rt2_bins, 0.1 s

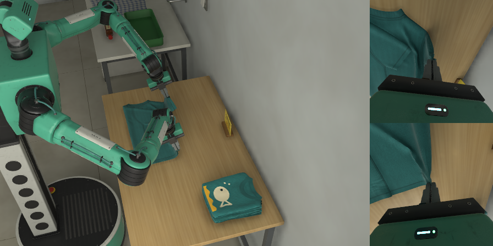R 593 -186 61, 27 0 -96, 96 -1 27, 3. L 622 129 110, 27 0 -96, 96 0 27, 2. Base. Camera 319 -1431 1438, 18 70 -69, 96 -27 -3

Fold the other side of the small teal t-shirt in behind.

0 124 127 129 128 121 128 255 117 128 129 128 122 128 249 128 128 128
